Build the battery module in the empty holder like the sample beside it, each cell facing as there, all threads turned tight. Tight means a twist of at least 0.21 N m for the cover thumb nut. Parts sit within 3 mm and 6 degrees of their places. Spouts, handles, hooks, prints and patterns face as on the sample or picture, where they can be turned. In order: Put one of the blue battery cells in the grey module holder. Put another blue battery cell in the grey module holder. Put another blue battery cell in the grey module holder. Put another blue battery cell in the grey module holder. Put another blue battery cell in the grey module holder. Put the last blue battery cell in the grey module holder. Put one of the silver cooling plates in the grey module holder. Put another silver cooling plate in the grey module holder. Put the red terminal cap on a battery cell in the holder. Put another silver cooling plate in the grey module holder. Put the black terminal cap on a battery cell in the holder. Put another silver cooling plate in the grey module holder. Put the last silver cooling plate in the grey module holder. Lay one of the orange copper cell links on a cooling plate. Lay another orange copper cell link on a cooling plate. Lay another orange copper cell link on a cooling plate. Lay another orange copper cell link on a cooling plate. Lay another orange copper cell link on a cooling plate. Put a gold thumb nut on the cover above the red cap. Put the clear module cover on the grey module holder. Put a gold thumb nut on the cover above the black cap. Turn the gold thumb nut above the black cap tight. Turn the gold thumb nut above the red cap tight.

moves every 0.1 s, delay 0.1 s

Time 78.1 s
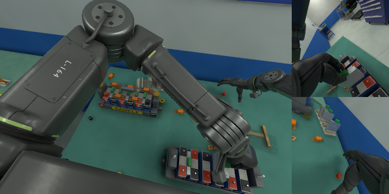C555 R608640353499600499449500586080t512476596i518602596m503603598r490603594l476597579e614562269 L560606265500600500402500521008t512472605i520452606m505451605r492465547l482465543e481539315 E512555

R510503519501516499500
R506502512500511499500
R502500506500506499500
hold
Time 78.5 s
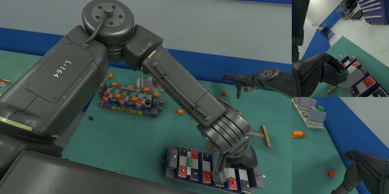C555 R613642361499600500468500595080t512476596i518602596m503603598r490603594l476597579e610564274 L560606265500600500402500521008t512472605i520452606m505451605r492465547l482465543e481539315 E512555

hold
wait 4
L498500499
hold
hold
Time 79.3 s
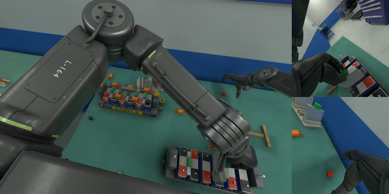C555 R613642362500600500470500595080t512476596i518602596m503603598r490603594l476597579e609564275 L560607265500600500402500521008t512472605i520452606m505451605r492465547l482465543e481539315 E512555

hold
Rl500502498
Rt500502501i501498502m500499500r500498501
Rt501505504i501494505m501496502r499483505l500496503
Rt502509506i502491507m501492505r500447496l501471510
Rt500511506i502490506m502489506r502437473l504443497
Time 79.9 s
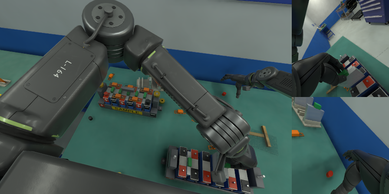C555 R613642362500600500470500595080t512478597i518600598m503601598r489598596l477596580e609564275 L560607265500600500402500521008t512472605i520452606m505451605r492465547l482465543e481539315 E512555

Rt500508504i501492504m501491505r503454458l505443470
Rt499505502r502482466l505467464
Rl502492476
hold
